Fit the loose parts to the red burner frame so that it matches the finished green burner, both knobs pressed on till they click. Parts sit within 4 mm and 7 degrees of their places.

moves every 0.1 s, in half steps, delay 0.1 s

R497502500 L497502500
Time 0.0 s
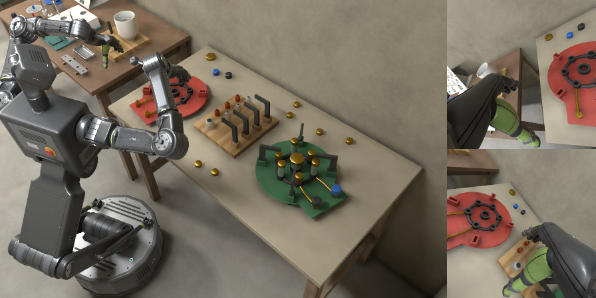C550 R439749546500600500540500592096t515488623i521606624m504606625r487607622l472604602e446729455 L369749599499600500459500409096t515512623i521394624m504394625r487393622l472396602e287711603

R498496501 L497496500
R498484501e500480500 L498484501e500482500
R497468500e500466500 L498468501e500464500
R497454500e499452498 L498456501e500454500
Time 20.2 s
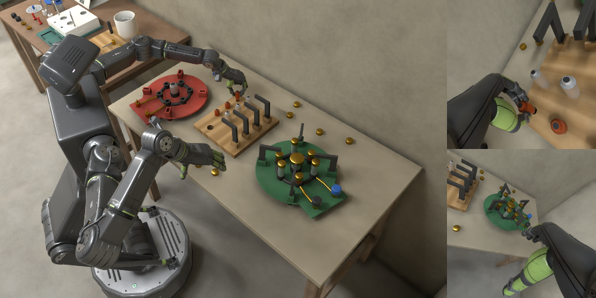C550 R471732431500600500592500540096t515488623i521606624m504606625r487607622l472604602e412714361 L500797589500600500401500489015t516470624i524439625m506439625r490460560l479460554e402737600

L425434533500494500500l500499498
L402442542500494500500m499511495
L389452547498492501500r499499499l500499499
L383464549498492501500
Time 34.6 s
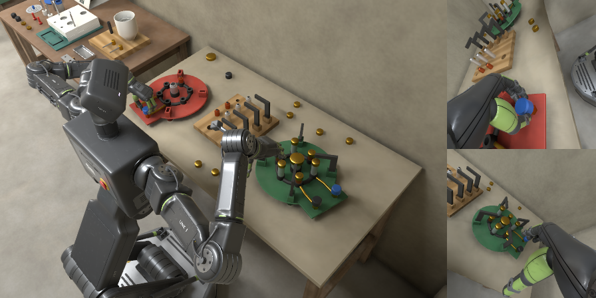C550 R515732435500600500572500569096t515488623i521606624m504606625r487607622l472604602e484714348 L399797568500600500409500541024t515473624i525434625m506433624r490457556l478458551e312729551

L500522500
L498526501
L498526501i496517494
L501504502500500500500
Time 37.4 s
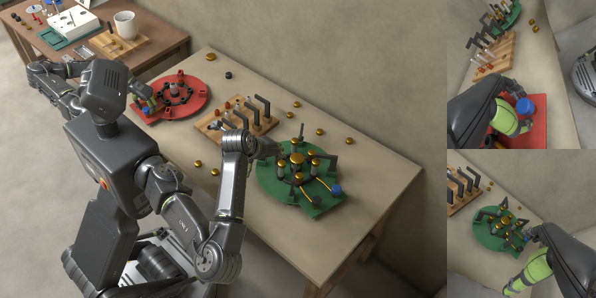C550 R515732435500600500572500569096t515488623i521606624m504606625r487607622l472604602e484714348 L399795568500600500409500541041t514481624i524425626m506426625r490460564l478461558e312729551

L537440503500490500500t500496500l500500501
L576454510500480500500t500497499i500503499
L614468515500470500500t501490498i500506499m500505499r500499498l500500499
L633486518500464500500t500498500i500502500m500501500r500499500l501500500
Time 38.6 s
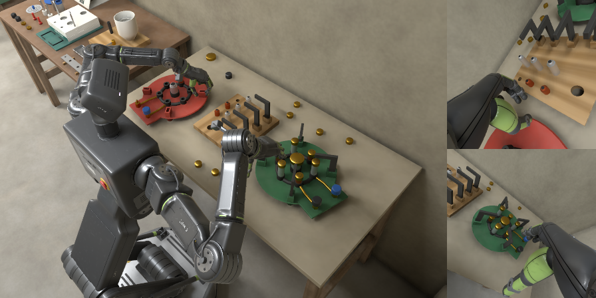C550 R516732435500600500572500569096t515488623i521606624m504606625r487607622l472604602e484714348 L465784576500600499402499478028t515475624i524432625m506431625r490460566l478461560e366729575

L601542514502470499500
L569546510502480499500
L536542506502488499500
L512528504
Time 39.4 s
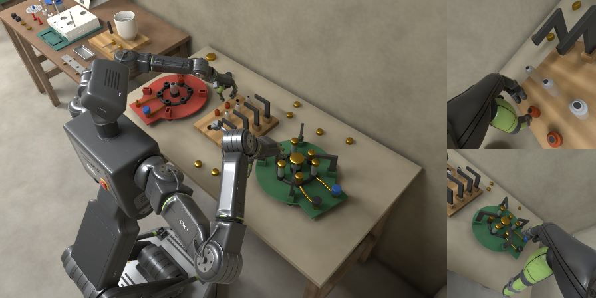C550 R516732435500600500572500569096t515488623i521606624m504606625r487607622l472604602e484714348 L489794578500600500410500456028t515475624i524432625m506431625r490460566l478461560e391735571

L498502501
L497510502
L496524501
L493536500e497508500
L496540501
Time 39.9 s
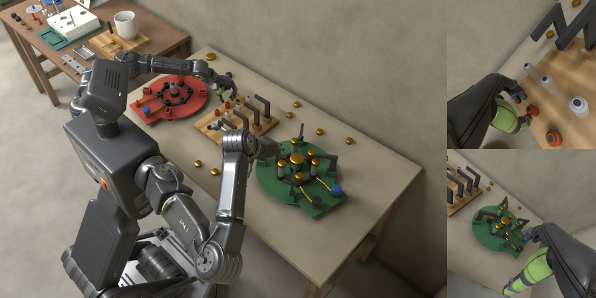C550 R516732435500600500572500569096t515488623i521606624m504606625r487607622l472604602e484714348 L489798578500600499410500456028t515475624i524432625m506431625r490460566l478461560e391736571

L497536500t500494500i500504500m500505500
L499528498
L500516500i500504500m500505500
Li500504500m500505500
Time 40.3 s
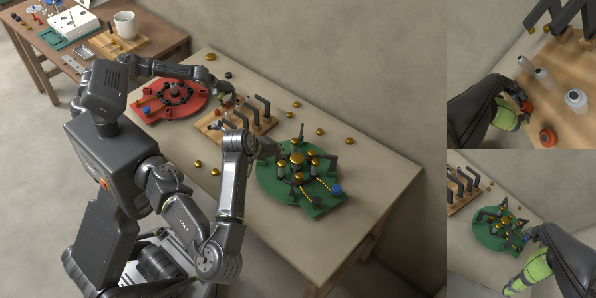C550 R516732435500600500572500569096t515488623i521606624m504606625r487607622l472604602e484714348 L489804578500600499410500456020t515471624i524435625m506435626r490460566l478461560e391739571

Lt500501500i500499500m500505500
Li500499500m500506500
Lt500493498i500503499m500502498l500500499
Lt501483495i499508498m500505497r500500497l500500498
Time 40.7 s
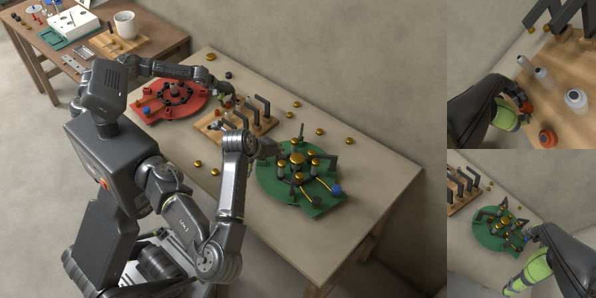C550 R516732435500600500572500569096t515488623i521606624m504606625r487607622l472604602e484714348 L489804578500600500410500456019t515472625i524435625m506440626r490460566l478461560e392739571

Lt501482495i499508498l501500497
Lt502483495i499508498m500507497r500500497
Lt502483494m500508496r500500497l501499497
L497502500t502483494i498509497r500500497
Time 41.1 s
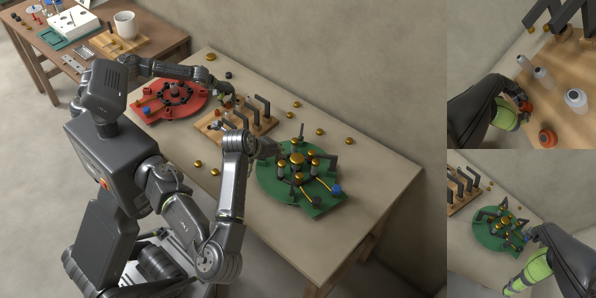C550 R516732435500600500572500569096t515488623i521606624m504606625r487607622l472604602e484714348 L489804578500600500410500456015t515468624i524437625m506439625r490460563l479460557e391739571

Lt502482494m499509496r500500497l500500498
Li498510497r500500497l500500498
Lt502481494l500500498
L498500501r500499497l500499498
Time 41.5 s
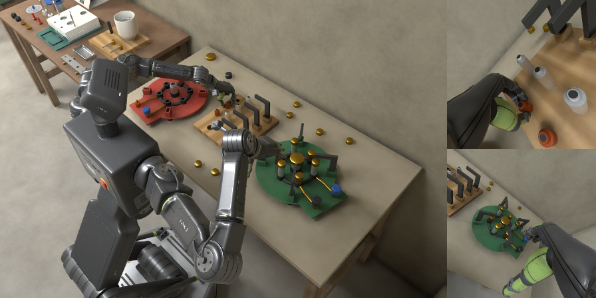C550 R516732435500600500572500569096t515488623i521606624m504606625r487607622l472604602e484714348 L489805578500600500410500456015t515468624i524437625m506439625r490460559l479460554e391739571

L498498501t502480493m500509496l500499498
L498484501i498511497m500510496
L497466500t502479493r499499499l500499499
L497450500i498512496
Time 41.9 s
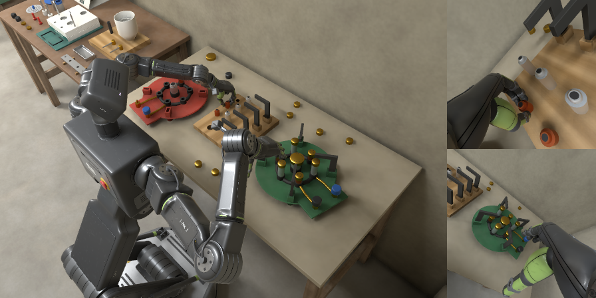C550 R516732435500600500572500569096t515488623i521606624m504606625r487607622l472604602e484714348 L489802578500600500410500456015t515468624i524436625m506439625r490459557l478459552e391739571

L491442501t502477492m500511495r500498499
L463434509500496500500t502477491i498513495e462460512
L428430519500490500500
L398434526500486500500
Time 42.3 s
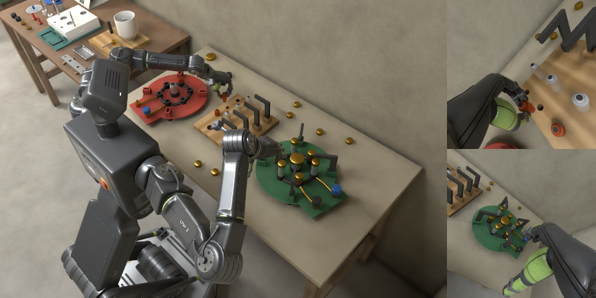C550 R516732435500600500572500569096t515488623i521606624m504606625r487607622l472604602e484714348 L483789580500600500411500454015t515468624i523437625m507439625r490457556l478458551e387733572

L383444529500486500500
L375454532498486501500
L372460534498484501500e384482489
L371462535498484501500e380486479
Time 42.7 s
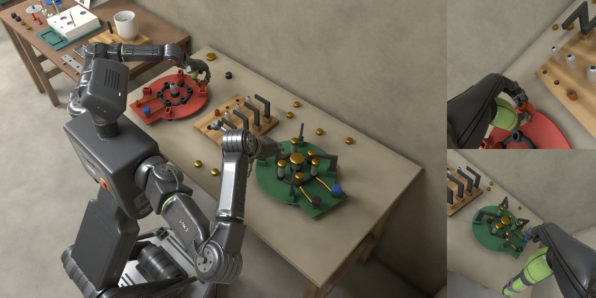C550 R516732435500600500572500569096t515488623i521606624m504606625r487607622l472604602e484714348 L459777587501600500417501445015t515468624i523437625m507439625r490457556l478458551e364727574

L369466534498484501500e383492470
L371474532498484501500e390500463
L375488532500484500500e397504455
L389516530500486500500
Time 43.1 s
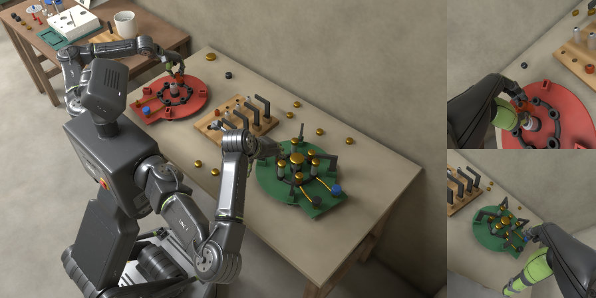C550 R516732435500600500572500569096t515488623i521606624m504606625r487607622l472604602e484714348 L432770595501600500424501435015t515468624i523437625m507439625r490457556l478458551e339726569

L405546525498488501500
L422574521498490501500
L438584517500492500500
L463574509
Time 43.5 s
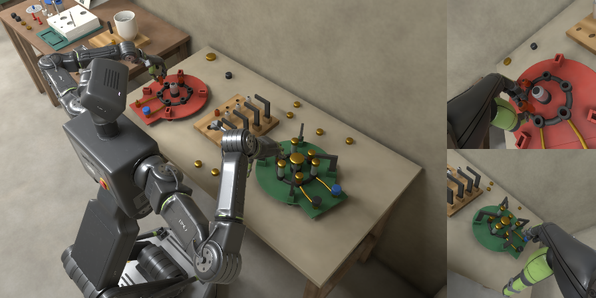C550 R515732435500600500572500569096t515488623i521606624m504606625r487607622l472604602e484714348 L413781600501600500430501429015t515468624i523437625m507439625r490457556l478458551e323728560

L483554504
L496530501
L500510500
hold
